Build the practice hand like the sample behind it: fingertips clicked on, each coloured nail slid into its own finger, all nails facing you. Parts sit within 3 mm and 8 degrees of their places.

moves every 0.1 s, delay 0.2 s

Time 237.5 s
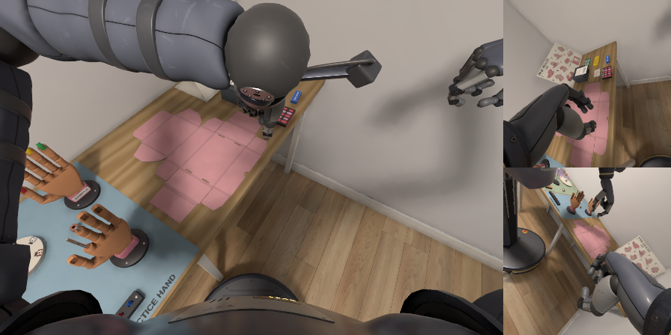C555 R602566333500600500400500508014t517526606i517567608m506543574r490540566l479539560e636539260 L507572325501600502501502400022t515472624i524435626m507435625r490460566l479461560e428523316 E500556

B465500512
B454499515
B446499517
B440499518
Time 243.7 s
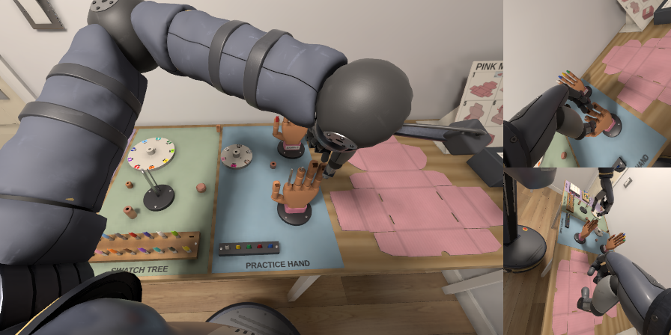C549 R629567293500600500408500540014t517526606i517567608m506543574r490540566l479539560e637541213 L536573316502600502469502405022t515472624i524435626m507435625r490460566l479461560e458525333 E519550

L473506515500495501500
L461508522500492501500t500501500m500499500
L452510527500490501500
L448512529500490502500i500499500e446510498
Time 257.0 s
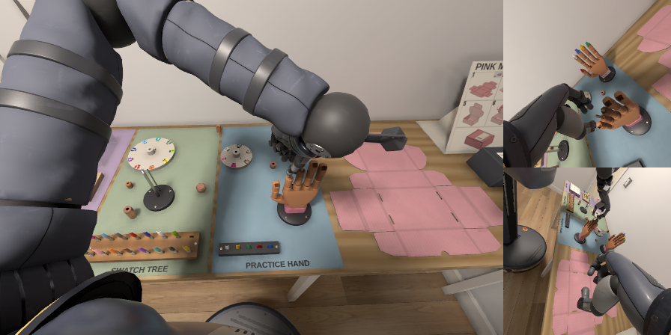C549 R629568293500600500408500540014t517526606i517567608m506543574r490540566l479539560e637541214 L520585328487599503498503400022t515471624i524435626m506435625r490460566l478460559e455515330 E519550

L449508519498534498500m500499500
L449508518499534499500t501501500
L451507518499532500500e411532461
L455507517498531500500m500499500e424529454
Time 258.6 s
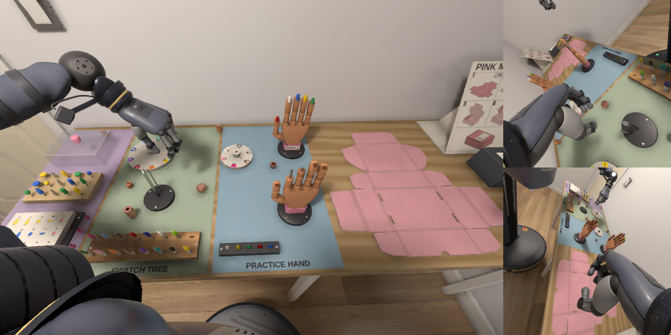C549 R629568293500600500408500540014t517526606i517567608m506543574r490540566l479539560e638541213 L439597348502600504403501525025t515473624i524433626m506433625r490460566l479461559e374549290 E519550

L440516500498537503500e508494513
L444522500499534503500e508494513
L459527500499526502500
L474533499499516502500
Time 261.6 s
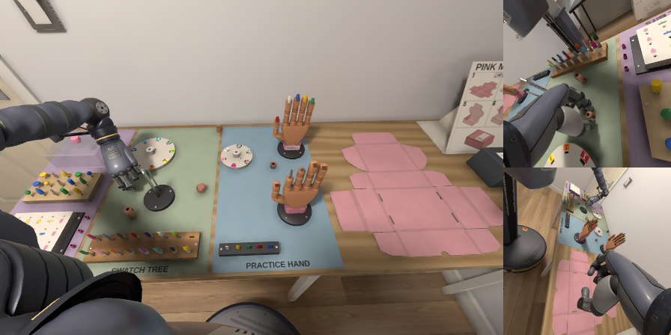C549 R629568293500600500408500540014t517526606i517567608m506543574r490540566l479539560e637541213 L404632347500600500446500584012t515466624i523440626m506439625r490460565l479461559e380551302 E519550

Lr500500497l500500498
Ll500499498
Lr500499498l500499498
L500498500
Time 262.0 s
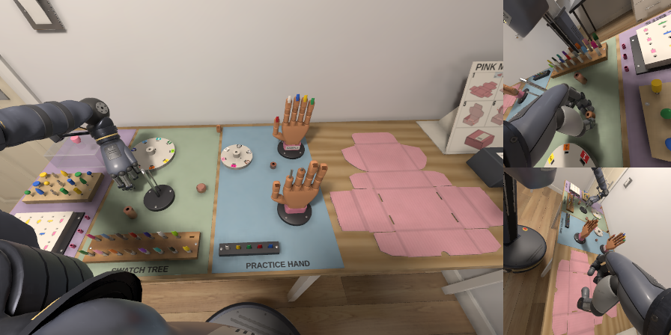C549 R629568293500600500408500540014t517526606i517567608m506543574r490540566l479539560e637541213 L404632347500600500446500584011t515466624i524441626m506440625r490460562l479460556e380551302 E519550

L500492500
L500483500r499499498l500500499
L500469500
L501458500
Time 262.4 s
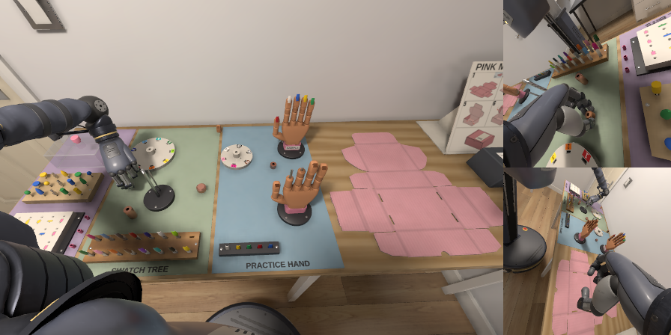C549 R629568293500600500408500540014t517526606i517567608m506543574r490540566l479539560e637541213 L404629347500600500446500584011t515466624i524441626m506440625r490459560l479460554e380551301 E519550

L506456500500497500500
L515460500500491500500
L532465500500482500500
L547470500499473500500
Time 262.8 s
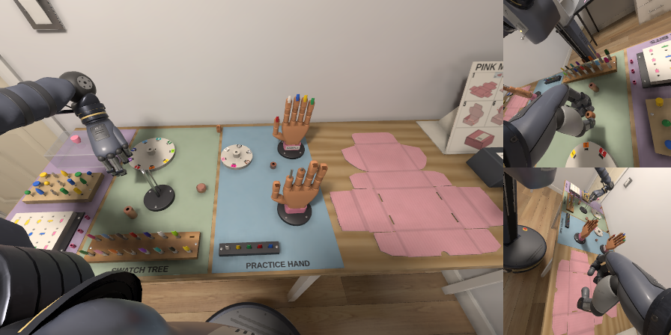C549 R629568293500600500408500540014t517526606i517567608m506543574r490540566l479539560e637541213 L406612348500600501443499582011t515466624i524441626m506440625r490458559l478460553e377549297 E519550

L556476501499467500500
L560482501500463500500
L561486500500462499500
L560488499500463499500
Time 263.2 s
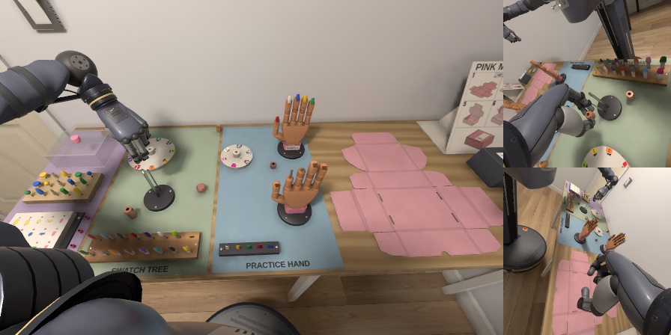C549 R629568293500600500408500540014t517526606i517567608m506543574r490540566l479539560e637541213 L426600348499600500415499552011t515466624i524441626m506440625r490458559l478460553e376548294 E519550

L560489498501463499500
L561488496501463499500e503494503
L557489493501465499500e505490508
L551490492501468499500
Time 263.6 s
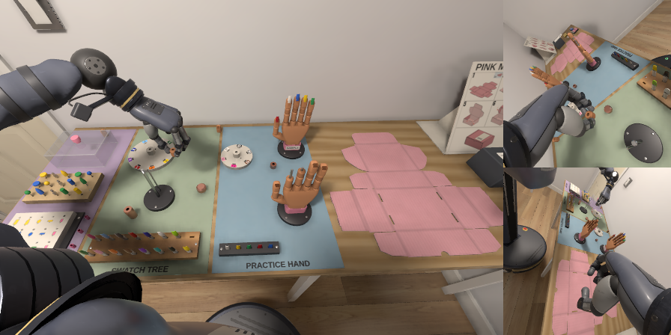C549 R629568293500600500408500540014t517526606i517567608m506543574r490540566l479539560e637541213 L452595347498600500400498499011t515466624i524441626m506440625r490458559l478460553e375548293 E519550

L547491491501471499500
L545491490500472499500
L543491489500472499500
L542491487500472499500
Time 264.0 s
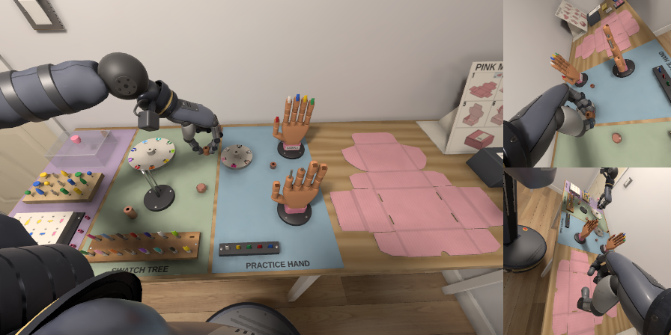C549 R629568293500600500408500540014t517526606i517567608m506543574r490540566l479539560e637541213 L474590344499600500411499455011t515466624i524441626m506440625r490458559l478460553e379543299 E519550

L542490486500471499500
L543490485500470499500
L547490482500467499500e572462539
L550489480500465500500e587457533
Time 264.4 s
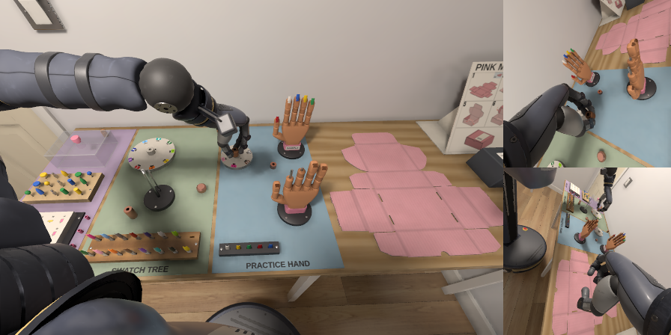C549 R629568293500600500408500540014t517526606i517567608m506543574r490540566l479539560e638541213 L492586338499600500437499422011t515466624i524441626m506440625r490458559l478460553e393533314 E519550

L551488480500465500500e595461522
L548489480500467500500e591471511
L537493483501475500500e571481502
L524498488501484500500
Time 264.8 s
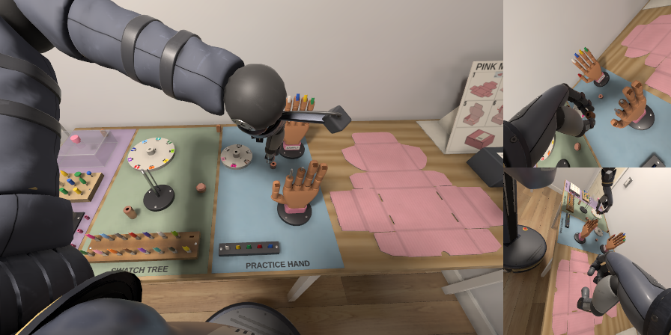C549 R629568293500600500408500540014t517526606i517567608m506543574r490540566l479539560e637541213 L513581330500600500483500401011t515466624i524441626m506440625r490458559l478460553e428516328 E519550

L511502495500492499500
L503506499
L499506500
L499504500
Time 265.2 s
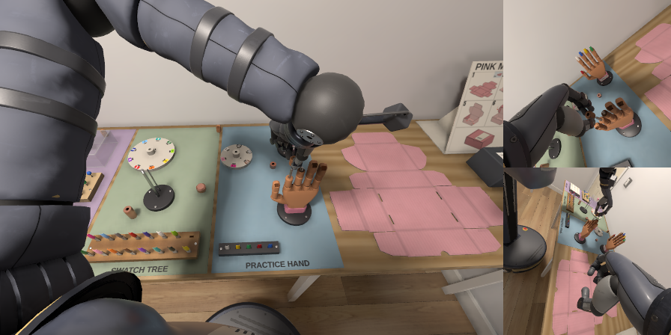C549 R629568293500600500408500540014t517526606i517567608m506543574r490540566l479539560e637541214 L522581326500600501504501400011t515466624i524441626m506440625r490458559l478460553e450511328 E519550

hold
hold
hold
L500500500
hold
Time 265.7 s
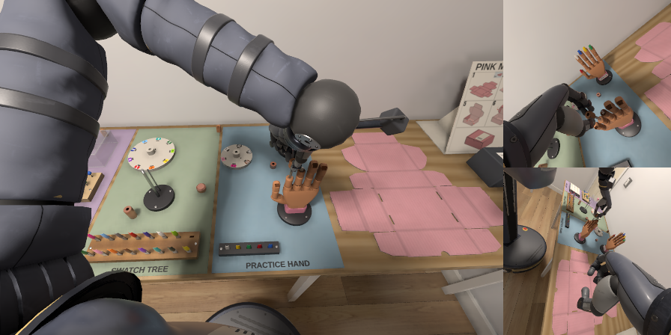C549 R629568293500600500408500540014t517526606i517567608m506543574r490540566l479539560e637541213 L522582326500600500504500400011t515466624i524441626m506440625r490458559l478460553e451512329 E519550

hold
L500503500501500500500
L500506500
L500508499501500500500
L500509500
L500512500
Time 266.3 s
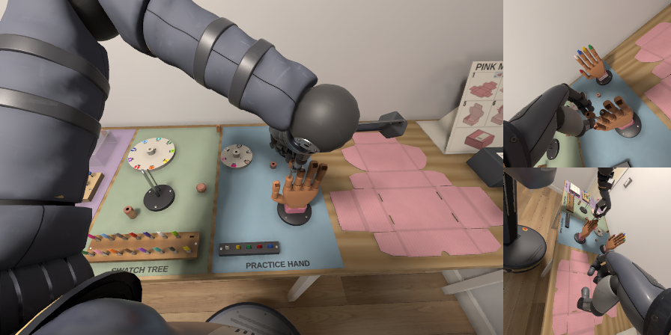C549 R629568293500600500408500540014t517526606i517567608m506543574r490540566l479539560e637541213 L523584326500600501504501400011t515466624i524441626m506440625r490458559l478460553e452513329 E519550

L500515500
L500514500
L500510500t502495499
L500505500
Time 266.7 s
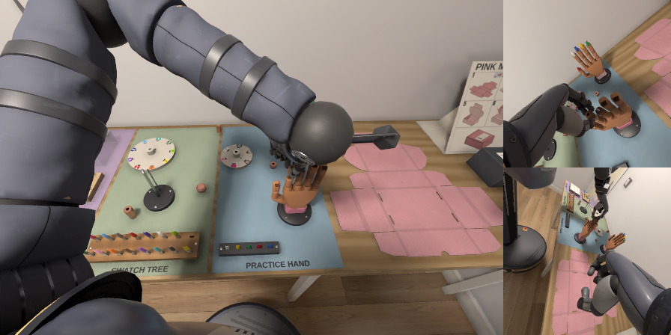C549 R629568293500600500408500540014t517526606i517567608m506543574r490540566l479539560e637541213 L523589326500600502504502400011t515466624i524441626m506440625r490458559l478460553e453515330 E519550

hold
hold
Lt500496499i499502499m500501499
Lt500499500i500501500m500501500
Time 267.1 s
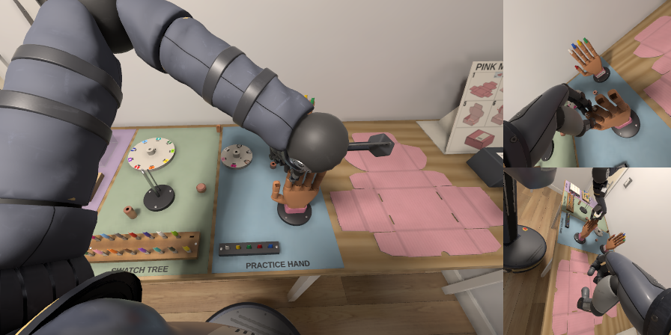C549 R629568293500600500408500540014t517526606i517567608m506543574r490540566l479539560e637541213 L523591326500600502504502400011t516466624i524441625m506440625r490458559l478460553e454517331 E519550

Lt500501500i500499500m500499500
Lt500502500i500498500m500498500
Lt500503500i500496500m500496500
Lt500504500i500495500m500495500
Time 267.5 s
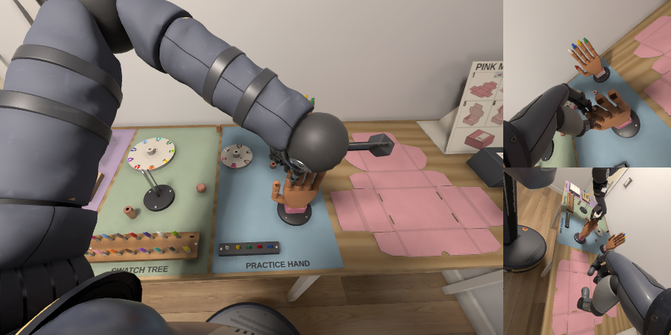C549 R629568293500600500408500540014t517526606i517567608m506543574r490540566l479539560e637541213 L523591326500600502504502400012t515467625i524440626m506440625r490458559l478460553e454517331 E519550

Lt500504500m500497500r500500501l500500501
Lr500502503l500501504
Lr501502504
Ll501501504
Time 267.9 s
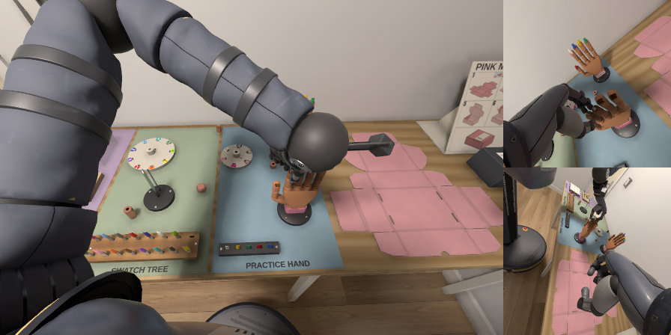C549 R629568293500600500408500540014t517526606i517567608m506543574r490540566l479539560e637541213 L523591326500600502504502400021t515471625i524435626m507435625r490458559l478460553e454517331 E519550

L499499500r500500502
L499493500r500500502
L500486500r500500502l500500501
L499484500r500500502
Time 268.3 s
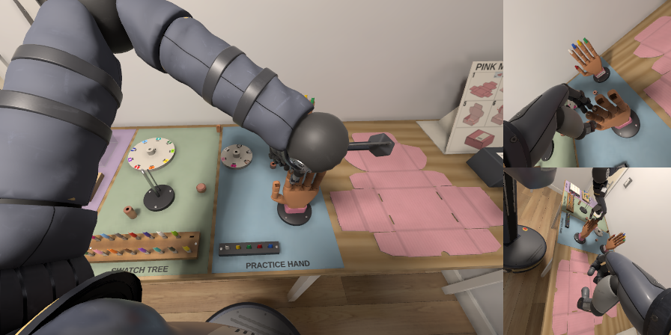C549 R629568293500600500408500540014t517526606i517567608m506543574r490540566l479539560e637541213 L523591326500600502504502400022t515472625i524434626m507435625r490460563l479461558e454517331 E519550

L496486501500499500500e494490495
L487493507500498501500
L476500513500497501500m500499500
L461506519500496501500
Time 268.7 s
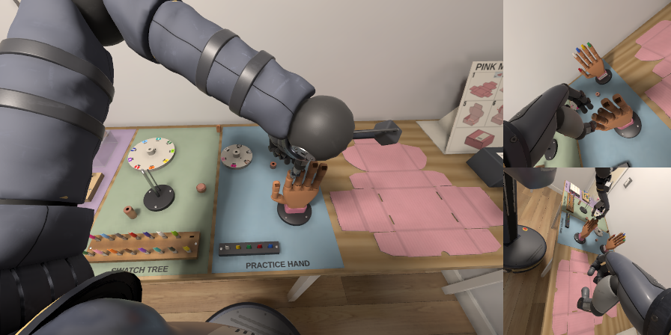C549 R629568293500600500408500540014t517526606i517567608m506543574r490540566l479539560e637541214 L521585327500600502505502400022t515472625i524434626m507435625r490460565l478461559e450513329 E519550

L450509524499495501500t500501500i500499500
L445509527499494501500e443510494
L443509528500494502500t500501500m500499500e442511489
L443509528500494502500e443515485
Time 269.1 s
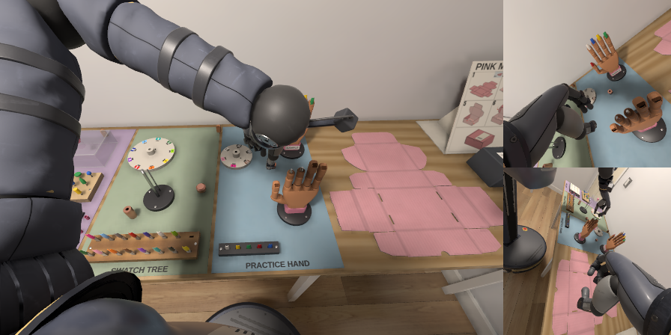C549 R629568293500600500408500540014t517526606i517567608m506543574r490540566l479539560e637541213 L507587334499600501510501401023t515472625i524434626m507434625r490460565l478461559e435516329 E519550

L443510528500493502500t500501500i500499500e445517481
L443510528500493502500
L443510528500494502500t500501500m500499500
L443509528500494502500
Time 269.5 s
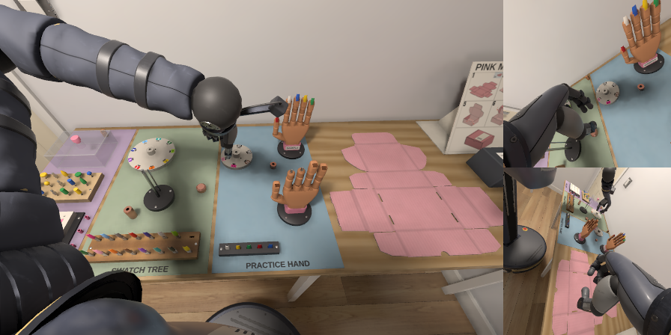C549 R629568293500600500408500540014t517526606i517567608m506543574r490540566l479539560e637541213 L482591347496600500520501402025t515473625i524433626m507433625r490460565l478461559e410523323 E519550

L444509529500494502500t500501500
L444510529499494502500
L443510528499493502500
L443510528500493502500
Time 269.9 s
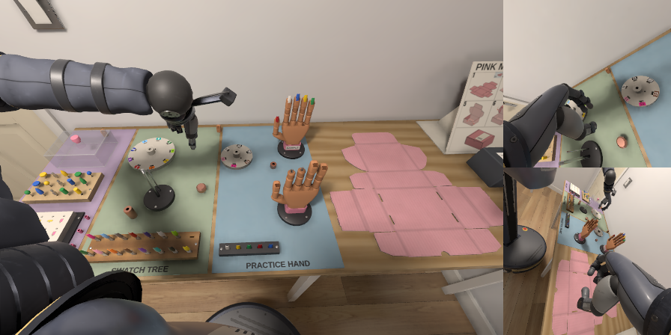C549 R629568293500600500408500540014t517526606i517567608m506543574r490540566l479539560e637541213 L454596360494600499530501404027t515474625i524433626m507432625r490460565l478461559e387536308 E519550

L444509528500494501500i500499500
L444509528500494502500
L443509529500493502500
L443509529500493502500
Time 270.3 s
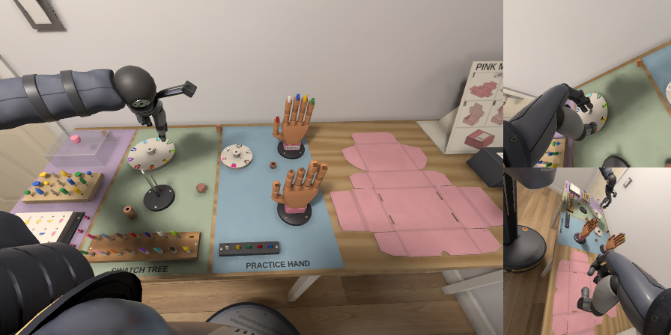C549 R629568293500600500408500540014t517526606i517567608m506543574r490540566l479539560e637541213 L432600371492600497538500407027t515474625i524432626m507432625r490460565l478461559e380542301 E519550

L444509528500494501500
L444509529500494501500
L444509529500494502500
L445509529500494502500
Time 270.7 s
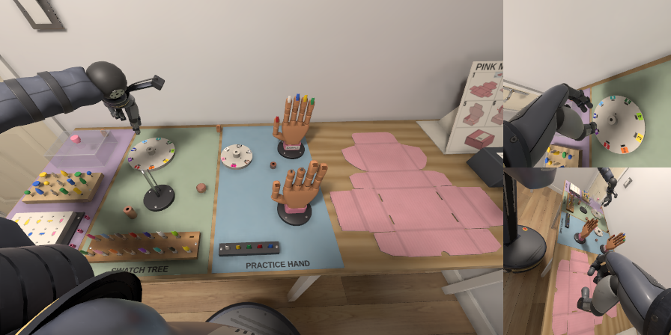C549 R629568293500600500408500540014t517526606i517567608m506543574r490540566l479539560e637541213 L406604383491599495547500411027t515474625i524432626m507432625r490460565l478461559e377546296 E519550

L445509529500494502500
L445510529500494501500e515494522
L446510529500494501500e520495527
L452511527500494502500e524503530
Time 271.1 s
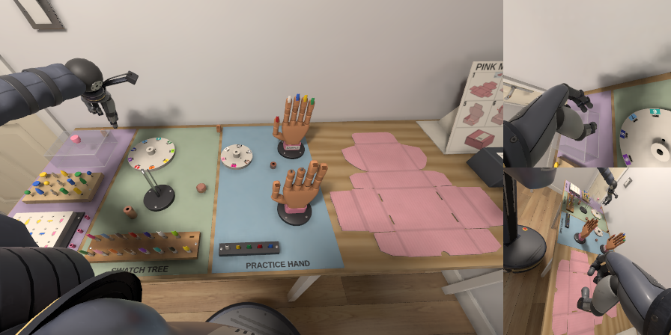C549 R629568293500600500408500540014t517526606i517567608m506543574r490540566l479539560e637541213 L381608395489599492555500416027t515474625i524432626m507432625r490460565l478461559e380546301 E519550

L461515522500495502500
L477519515
L491522508501499500500
L499520503
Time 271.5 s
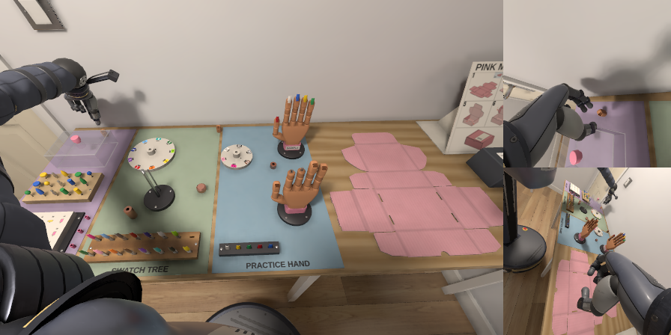C549 R629568293500600500408500540014t517526606i517567608m506543574r490540566l479539560e637541213 L360614405488599490561499421027t515474625i524432626m507432625r490460565l478461559e389547313 E519550

L501515501
L501509501
L501505501
hold
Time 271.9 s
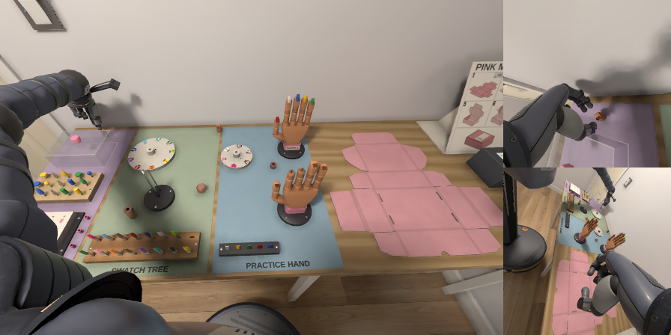C549 R629568293500600500408500540014t517526606i517567608m506543574r490540566l479539560e637541213 L357622407488599490562500422027t515474625i524432626m507432625r490460565l478461559e393552316 E519550

L501501500
hold
hold
hold
L500503500
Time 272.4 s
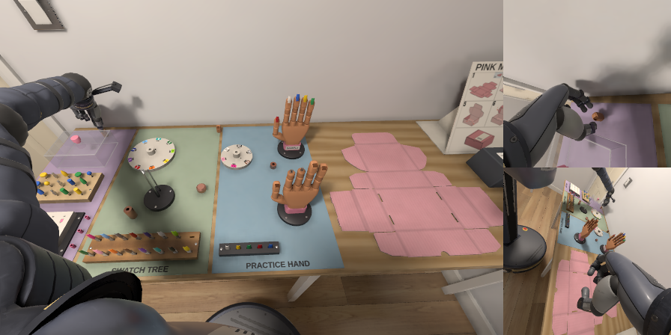C549 R629568293500600500408500540014t517526606i517567608m506543574r490540566l479539560e637541213 L357624407488599491562500422027t515474625i524432626m507432625r490460565l478461559e394553317 E519550

L500508500500499500500
L500514500
L501517500t500499500i500501500
L500514500500500501500t501494499i499503499m500502499r500499500
L500510500t500498500i500503500m500502500r500500501
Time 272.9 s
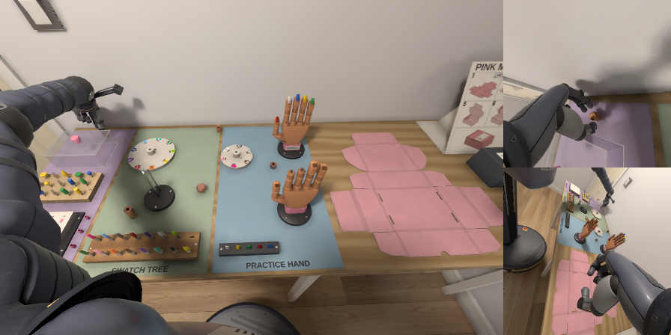C549 R629568293500600500408500540014t517526606i517567608m506543574r490540566l479539560e637541213 L357627408488599490563500422027t515474625i524432626m507432625r490460565l478461559e395555318 E519550

Lt500496499i500502500m500502500r500499500
L500501500t500496499i500502500m500502500r500500497l501500498
Lt500501500i499500500m500501500r499500500l501500500
Lt500498501i500505500m500504500r500500501l500500501
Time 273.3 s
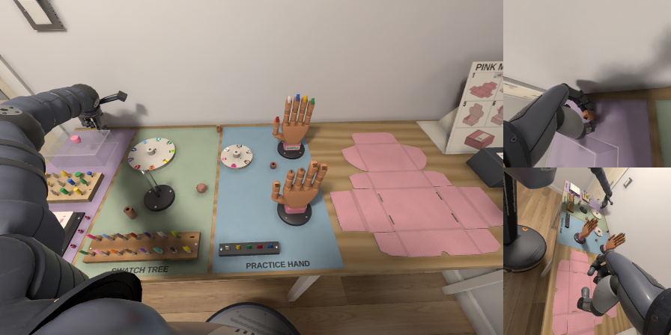C549 R629568293500600500408500540014t517526606i517567608m506543574r490540566l479539560e637541213 L357632407487599490563500422022t515471624i524434625m507434625r490460566l478461559e396558319 E519550

Lm500504500
Lt500496500i500505500m500504500
Lt500499500i500501500m499500500
Lt501494498i499502499m500501499r500500499l501500499
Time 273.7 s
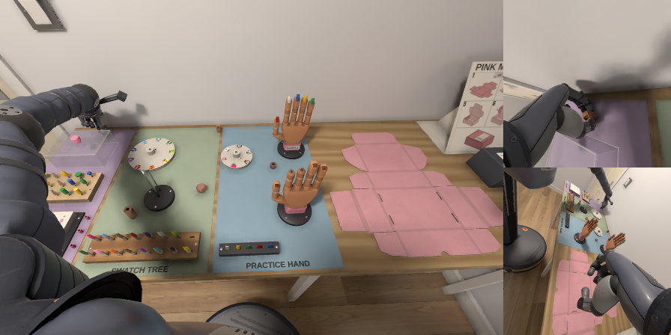C549 R629568293500600500408500540014t517526606i517567608m506543574r490540566l479539560e637541213 L357632408487599490563500422016t515469625i524438626m507437625r490460566l478461559e396558319 E519550

Lr500500497l501500497
Lt500493498i500504499m500503499
Li500504499r500500497l500500497
Lt500495499r500500497l500500498
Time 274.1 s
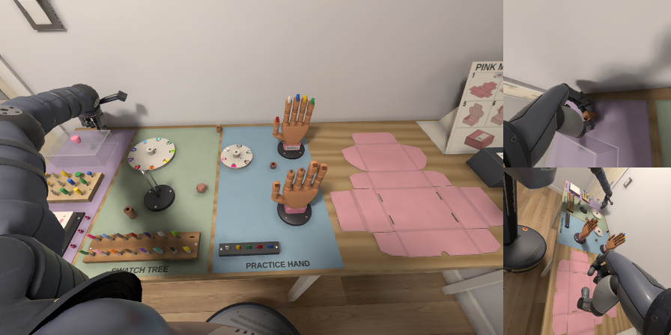C549 R629568293500600500408500540014t517526606i517567608m506543574r490540566l479539560e637541213 L357632408487599490563500422015t515468624i523438625m506438625r490460565l479461559e396558319 E519550

Ll500499498
Lr500499498l500499498
L500496500
L500488500
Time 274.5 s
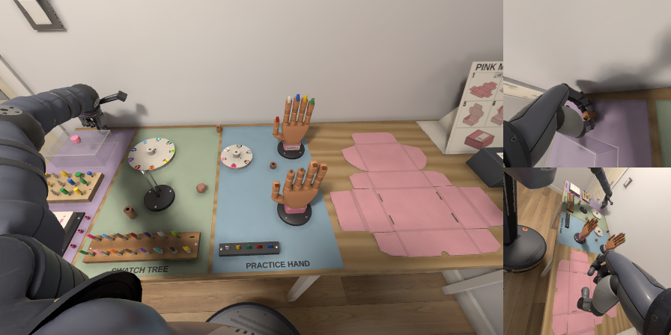C549 R629568293500600500408500540014t517526606i517567608m506543574r490540566l479539560e637541213 L357632408487599490563500422014t515468624i524439625m506438625r490460561l479461555e396558319 E519550

L500475500
Re500500501 L500459499r499499499e491477493
L500447499
L501443499
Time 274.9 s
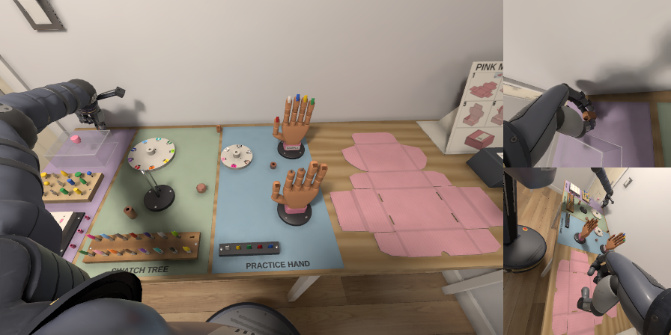C549 R629568293500600500408500540014t517526606i517567608m506543574r490540566l479539560e637541213 L357626408487599490563500422014t515468624i524439625m506438625r490459560l479460554e395555317 E519550

L506447496
L516456492499502500500
L530466486499504500500
L544475479500506500500
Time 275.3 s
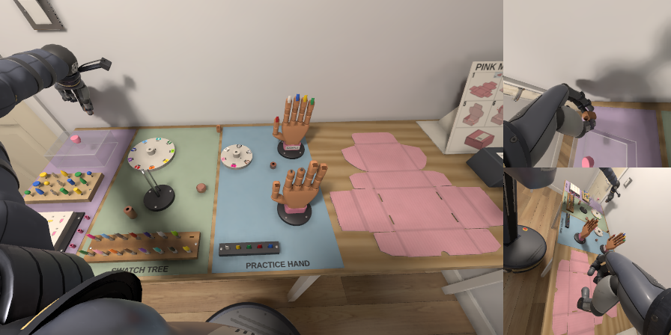C549 R629568293500600500408500540014t517526606i517567608m506543574r490540566l479539560e637541213 L358603407487599491563501422014t515468624i524439625m506438625r490458559l478460554e390544313 E519550

L554482474500507499500e481497474
L558488472499508499500
L560492472499508500500
L560493472499508500500
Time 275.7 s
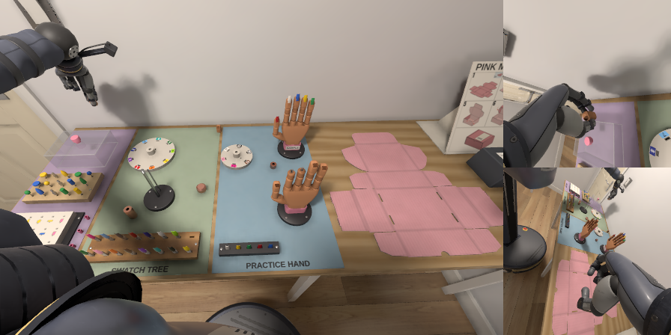C549 R629568293500600500408500540014t517526606i517567608m506543574r490540566l479539560e637541213 L376591399487599492556501417014t515468624i524439625m506438625r490458559l478460554e382541302 E519550

L560493472499508499500
L560493472499508499500
L561493472499509499500e504492505
L561493471499509499500e508487509
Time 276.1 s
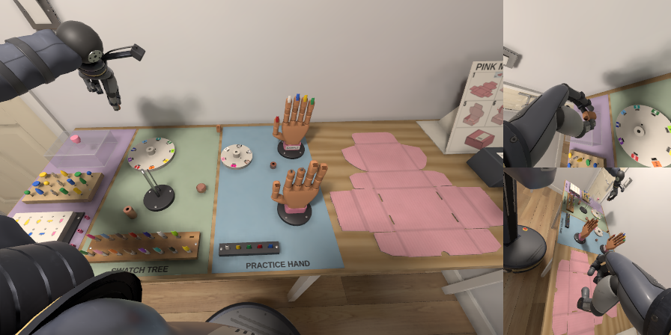C549 R629568293500600500408500540014t517526606i517567608m506543574r490540566l479539560e637541213 L401587387485599493546501411014t515468624i524439625m506438625r490458559l478460554e378542298 E519550

L561493471499508499500
L561493472499508500500
L561493472499508500500
L561493471499509499500e524479522
